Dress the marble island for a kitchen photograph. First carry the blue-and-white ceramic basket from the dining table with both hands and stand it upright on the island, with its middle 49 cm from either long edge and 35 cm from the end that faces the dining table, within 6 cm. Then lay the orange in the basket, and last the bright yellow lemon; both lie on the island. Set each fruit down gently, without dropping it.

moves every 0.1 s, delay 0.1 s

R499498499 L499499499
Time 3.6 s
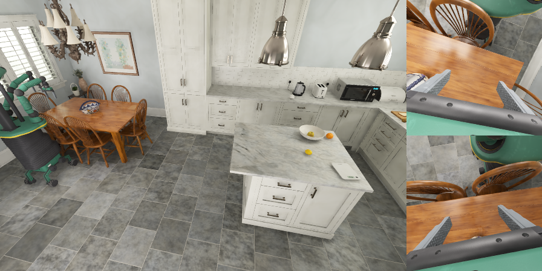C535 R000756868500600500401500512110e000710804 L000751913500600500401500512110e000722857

B496497500
B485491500
B471483500
B461477499
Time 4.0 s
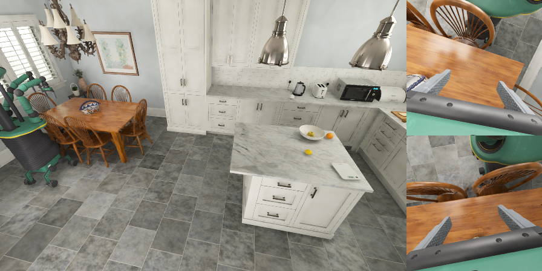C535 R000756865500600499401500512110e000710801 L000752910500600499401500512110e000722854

L505495490 B457474499
R505500495 B458476500
B466481500
B478488500
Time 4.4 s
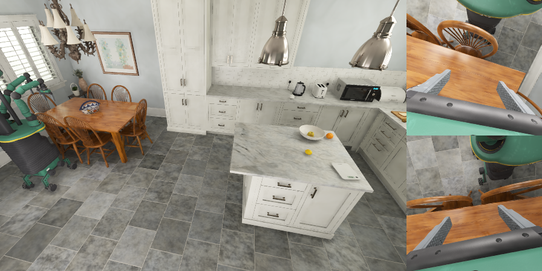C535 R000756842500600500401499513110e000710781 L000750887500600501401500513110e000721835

B492495500
B502493499
B508483499
B511470500
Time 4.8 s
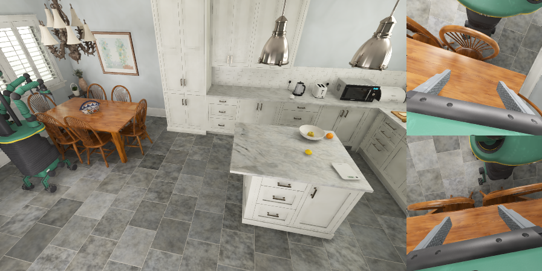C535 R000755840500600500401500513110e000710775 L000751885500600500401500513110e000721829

B513460500
B515451500
B517445499
B519441499
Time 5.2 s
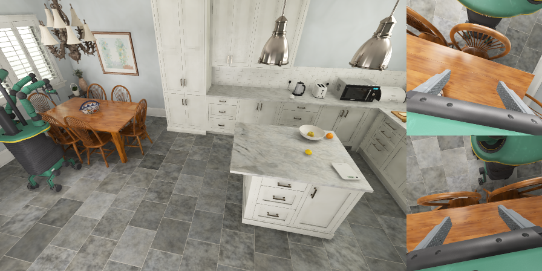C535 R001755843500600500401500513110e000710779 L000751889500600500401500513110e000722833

B520440500
B520441500
B519443499
B517447499
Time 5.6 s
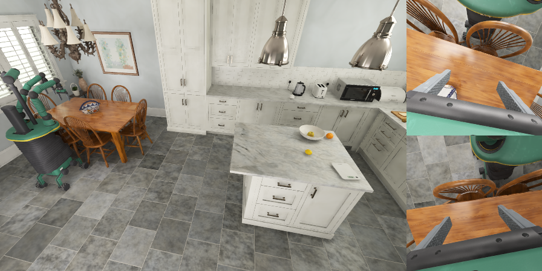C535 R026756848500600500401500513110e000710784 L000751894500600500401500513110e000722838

B515453499
B512461500
B509471500
B506482500
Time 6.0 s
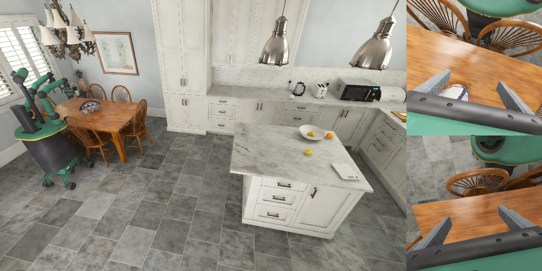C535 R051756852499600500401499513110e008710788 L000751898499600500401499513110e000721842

hold
hold
hold
hold
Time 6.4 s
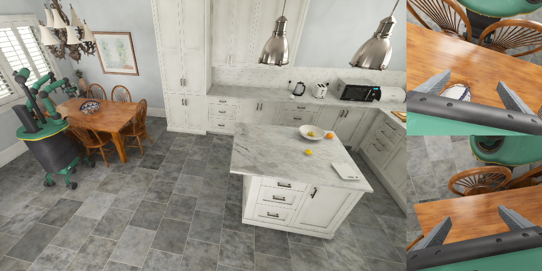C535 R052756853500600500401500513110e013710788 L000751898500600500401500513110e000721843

hold
hold
hold
hold
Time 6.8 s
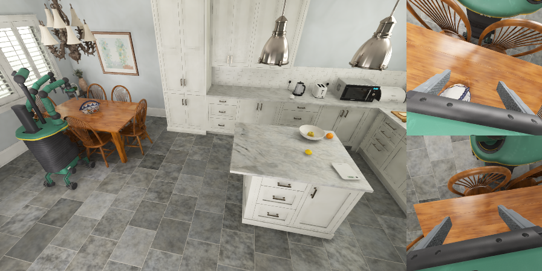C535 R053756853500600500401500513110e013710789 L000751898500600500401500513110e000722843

hold
hold
hold
R493509519504505505500 L499510510503503496500
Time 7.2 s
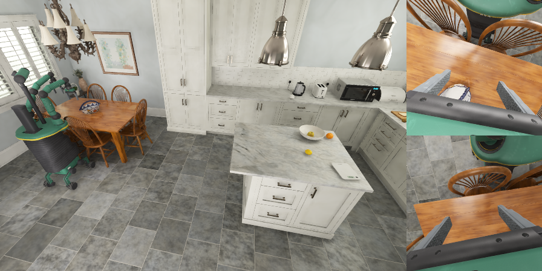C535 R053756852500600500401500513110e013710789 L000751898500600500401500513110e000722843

R487519539507509509495 L499521520506505493495
R484524548509511511500 L498525525508506491500
R483524549509511512493 L497525526508506491496
R484522547510512512500 L498523524508506491500
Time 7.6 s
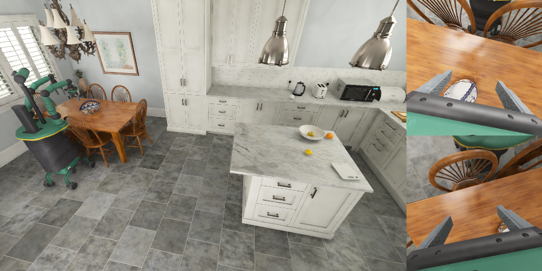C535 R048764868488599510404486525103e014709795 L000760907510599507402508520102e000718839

R485521545510512512500 L499522523508506491500
R486521544511512512500 L498522522508506491500
R486520545511512512495 L498522522508506491496
R486519544510512512500 L498522522508506491500
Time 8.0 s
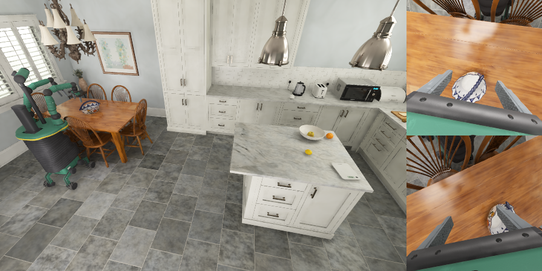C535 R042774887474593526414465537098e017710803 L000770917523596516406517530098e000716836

R486519544510512512500 L498521522508506491500
R487519543511512512500 L499520522508506491500
R487519543511512512496 L499520521508505491496
R488518542510512511500 L498520521508505491500
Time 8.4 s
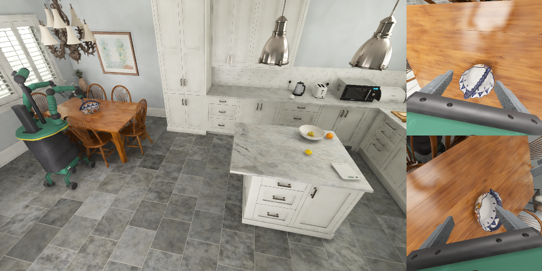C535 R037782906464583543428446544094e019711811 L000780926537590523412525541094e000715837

R488518542510512511500 L498520521508506491497
R488518542510512512500 L498521521507506491500
R488518543510512512496 L499521521507506492500
R489518543510512512500 L499521521507505492500
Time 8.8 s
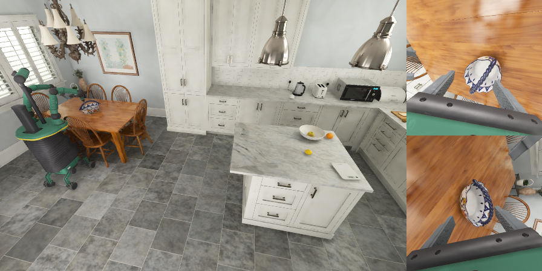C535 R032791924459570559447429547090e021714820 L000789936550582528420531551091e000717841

R489518543510512512497 L499520520508505491496
R489518543510512511500 L498520520508506491500
R489518543510513511500 L498520521508506491500
R489519543510513512500 L499520521507506491500
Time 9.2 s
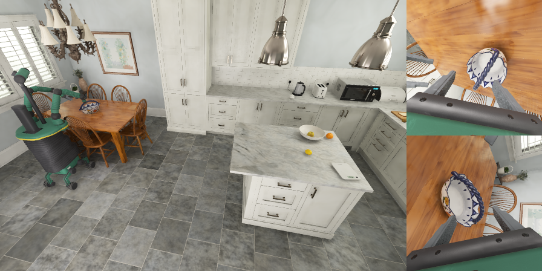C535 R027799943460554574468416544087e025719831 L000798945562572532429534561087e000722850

R490519544510512512495 L499521521507506491495
R490519545510512512500 L498521522508506491500
R489520546510512512500e498534538 L498522523508506491500
R489520547510513511500e494538539 L498522522508506490500
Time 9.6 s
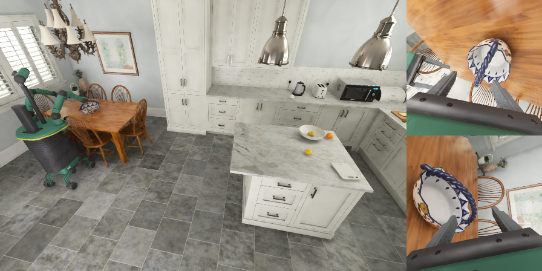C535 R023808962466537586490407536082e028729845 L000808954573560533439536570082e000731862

R490519544510512510500 L498521521507505491500
R493512526506508507500 L498513513505503494500
R498503508503503503497 L499504503502501498497
R500496499502501500497 L500497497501500500500
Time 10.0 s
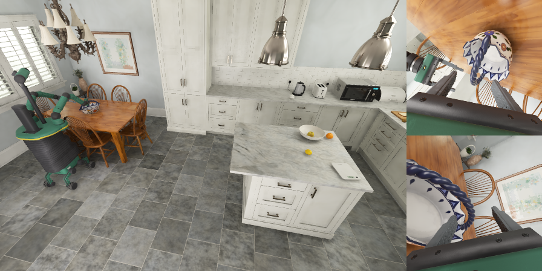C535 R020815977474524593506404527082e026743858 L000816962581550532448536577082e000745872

R501497497 L501496496
hold
hold
hold
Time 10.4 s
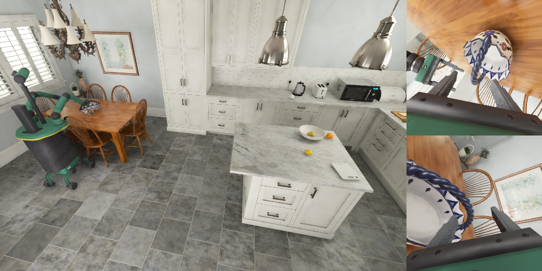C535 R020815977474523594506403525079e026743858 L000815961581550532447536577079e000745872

hold
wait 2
R500498499
R500497499 L501497498
R500496498
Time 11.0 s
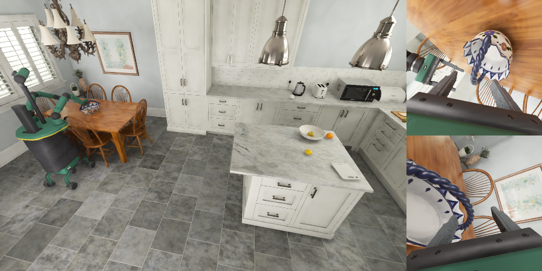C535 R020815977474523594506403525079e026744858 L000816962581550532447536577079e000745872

hold
hold
hold
R499506513500501500495 L514511505502501499495
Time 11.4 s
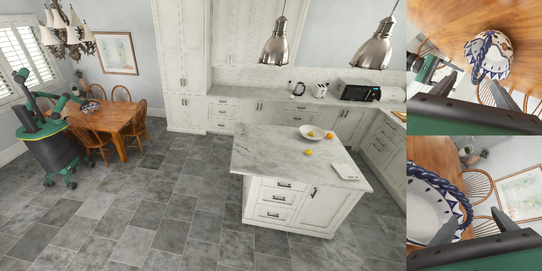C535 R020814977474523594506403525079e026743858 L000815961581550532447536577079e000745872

R498514527500502500489 L528523511503502499489
R497519535 L535529515503502499500
R496517536500502499484 L535528516503501499495
R494512533 L533522512
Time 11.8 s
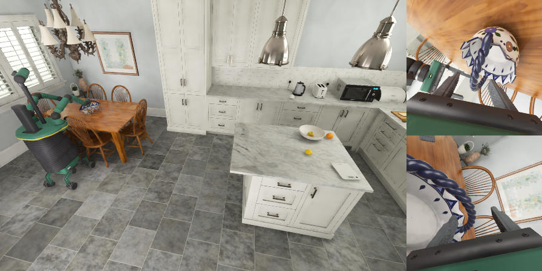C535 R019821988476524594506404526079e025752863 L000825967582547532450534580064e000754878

R493507530501501500481 L529517510502499500497
R494505525 L523512508
R495504519 L518509506
R496501510 L510504503500500500500
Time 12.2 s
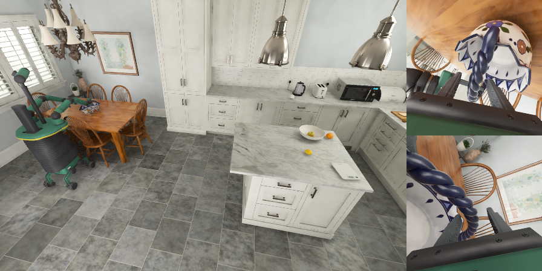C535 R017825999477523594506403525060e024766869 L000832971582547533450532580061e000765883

R498498502
hold
R499497498500500500460 L499498498500500500460
R499498499500500500460 L499499499500500500460
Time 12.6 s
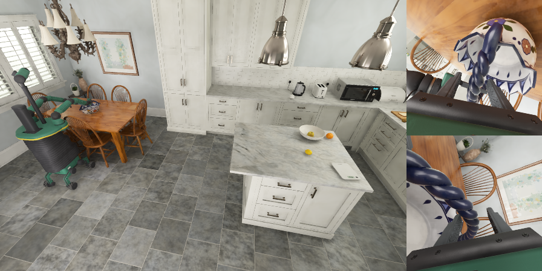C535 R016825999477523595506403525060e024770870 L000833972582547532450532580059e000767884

R500499499500500500460 L499499499500500500460
R500499498500500500460 L499498499500500500462
R500494499501500500469
L500497497501500500500
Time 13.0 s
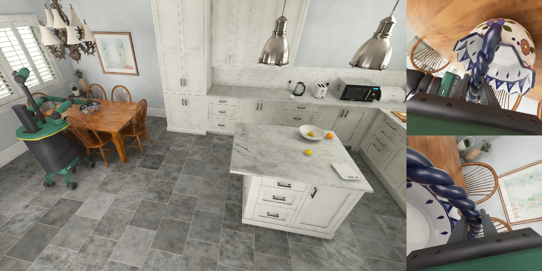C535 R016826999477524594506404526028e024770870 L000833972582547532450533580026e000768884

hold
hold
R498481498 L498485496
R496467496 L497471494
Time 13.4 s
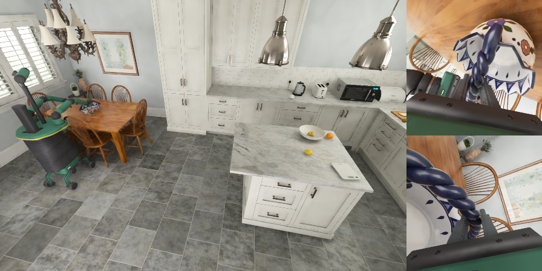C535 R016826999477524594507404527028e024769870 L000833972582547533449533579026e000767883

R493451494 L494453490
R490442490502498499500 L492444486501500499500e498464486
R485438487503496498500 L490440483502498499500
R481441485503494498500 L488441479502496499500
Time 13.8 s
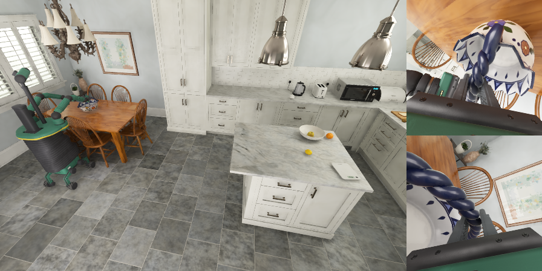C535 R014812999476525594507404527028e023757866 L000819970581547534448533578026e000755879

R476445484503491499500 L485444477501494500500
R474447482503490498500 L484446475501493500500
R472448480503489498500 L484448473502492499500
R471449480503488498500 L484449473502492499500
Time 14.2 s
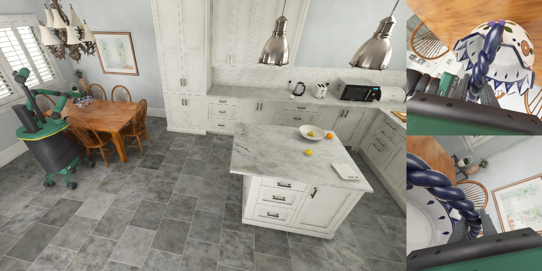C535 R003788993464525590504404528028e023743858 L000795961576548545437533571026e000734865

R471449480503488498500 L484449473502493500500
R471449480504489499500 L485449474502493500500
R471450479504489499500 L486450474502492500500
R473453480503489498500 L487453475501492499500
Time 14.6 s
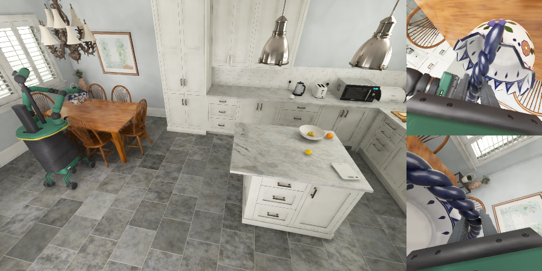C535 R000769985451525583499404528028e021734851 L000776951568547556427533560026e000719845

R482468487503492498500 L492468483
R493484495
L501496499
L501497500501502500500
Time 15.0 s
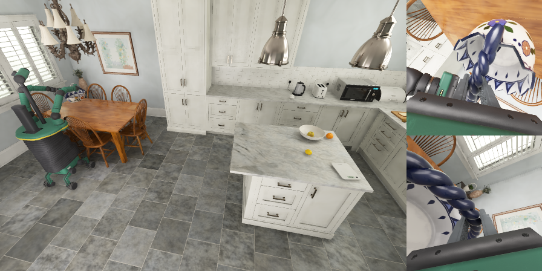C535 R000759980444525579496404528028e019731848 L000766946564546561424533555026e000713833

hold
hold
R499492497 L501492494
R499487499e498494503 L501487496e501492503
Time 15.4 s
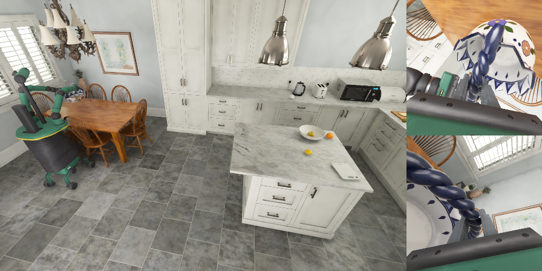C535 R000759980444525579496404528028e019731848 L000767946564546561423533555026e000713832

R499478500e498485503 L501478497e501483503
R499471499e499480503 L500471496e500478503
R499469498e500480503 L500469495e500479502
R499469498e501481503 L501469495e499479503
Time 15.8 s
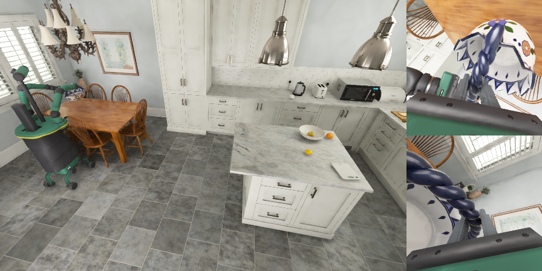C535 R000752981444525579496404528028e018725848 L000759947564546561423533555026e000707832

R499474499e501482503 L501474496e499480504
R499482499e501484504 L501483497e498483506
Le498492507
hold
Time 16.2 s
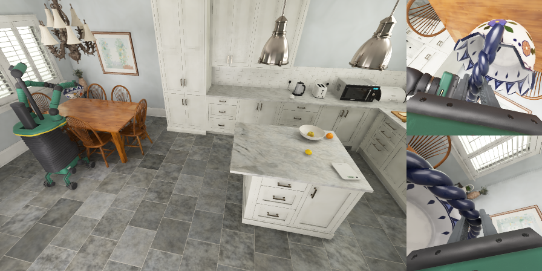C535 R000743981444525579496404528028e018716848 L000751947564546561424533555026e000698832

hold
hold
R499494498
hold
B499498500
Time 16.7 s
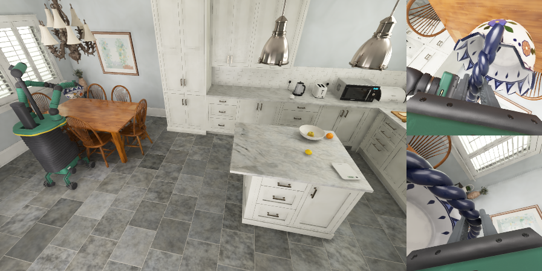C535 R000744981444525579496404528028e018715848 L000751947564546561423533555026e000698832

B497495500
B495490500
L503494494501502501500 B493486500
B491482500
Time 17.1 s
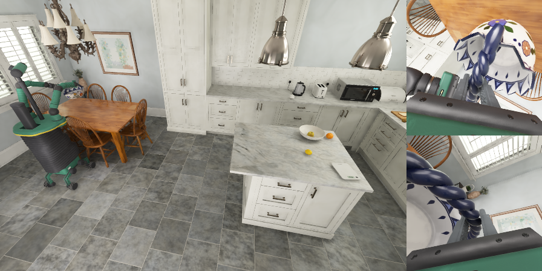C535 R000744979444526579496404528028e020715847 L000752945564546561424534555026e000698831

B488478500
B486474500
B484471500
B482467500
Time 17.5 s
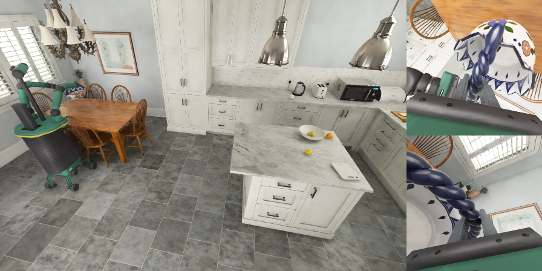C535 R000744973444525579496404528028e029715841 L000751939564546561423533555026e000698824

B480463500
B479460500
B477457500
B475454500
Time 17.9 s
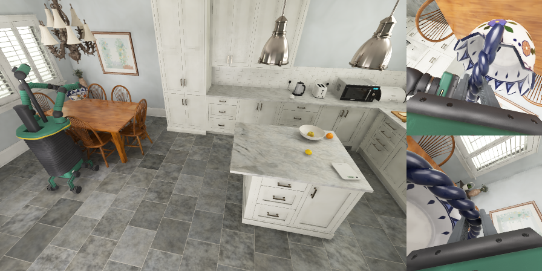C535 R013744961444525579496404528028e044715830 L009751927564546561423533555026e000698814

B473451500
B472448500
B471445500
B470443500
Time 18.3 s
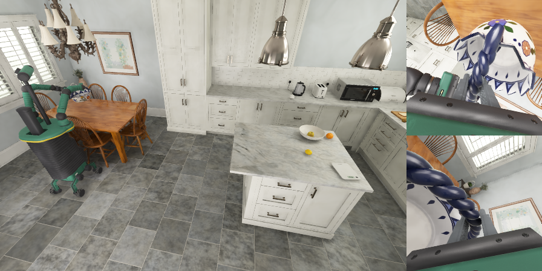C535 R034744946444525579496404528028e064715815 L029751912564546561423533555026e000698799

B468442500
B467440500
B467439500
B467438500
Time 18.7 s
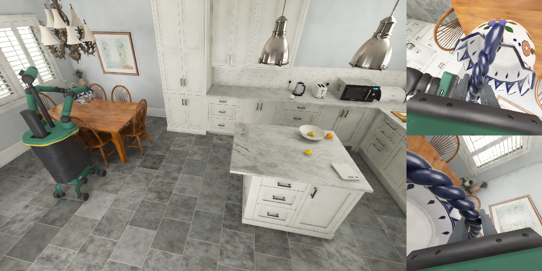C535 R055744931444525579496404528028e088715798 L051751897564546561423533555026e000698782

B466436500
B465435500
B465436500
B465436500
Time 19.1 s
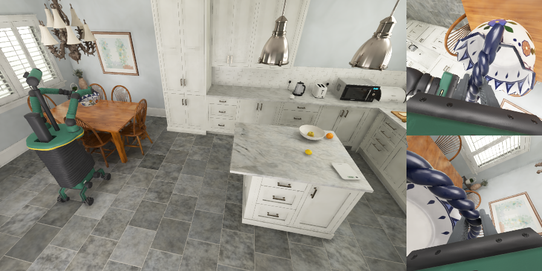C535 R084744909443525579496404528028e114715779 L080751875564546561423533555026e009698763

B465435500
B466436500
B466437500
B467438500
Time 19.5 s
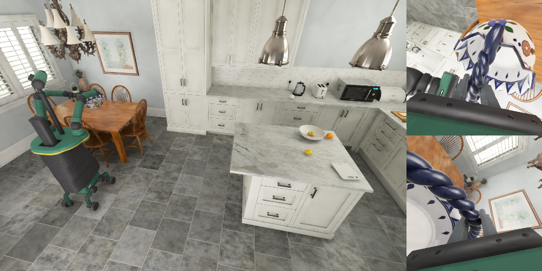C535 R111744890443525579496404528028e140715760 L107751856564546561423533555026e036698744

B467439500
B468441500
B469443500
B470445500
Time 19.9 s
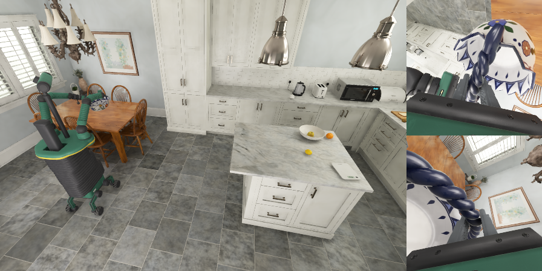C535 R136744872443525579496404528028e165715742 L132751838564546561423533555026e061698726

B471447500
B473449500
B475452499
B476455499
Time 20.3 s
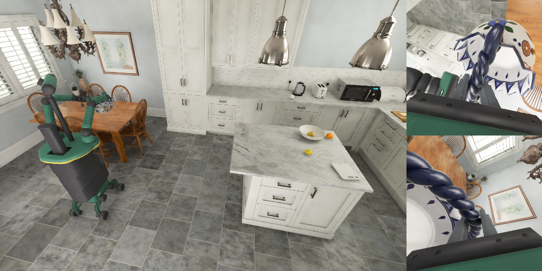C535 R158744856443525579496404528028e187715726 L153751822564546561423533555026e083698710

B477458500
B479461500
B481465500
B483469500
